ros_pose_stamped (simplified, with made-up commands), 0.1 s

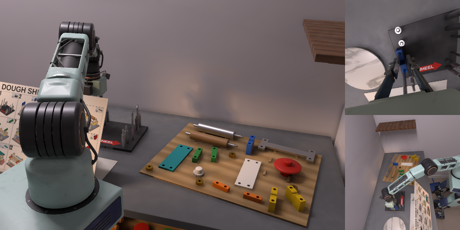R 584 385 862, -1 0 -100, 22 -98 0, 26. Base. Camera -392 -474 1509, 80 41 -44, 47 -88 2
pose: {position: {x: 0.5835, y: 0.3853, z: 0.8619}, orientation: {x: -0.994, y: -0.111, z: 0.004, w: 0.001}}
gripper: {position: 0.0257}
base: {forward: 0.0000, left: 0.0000, turn_left: 0.000}

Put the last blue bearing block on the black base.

pose: {position: {x: 0.5836, y: 0.3853, z: 0.8680}, orientation: {x: -0.994, y: -0.111, z: 0.004, w: 0.002}}
base: {forward: -0.0002, left: 0.0002, turn_left: 0.000}
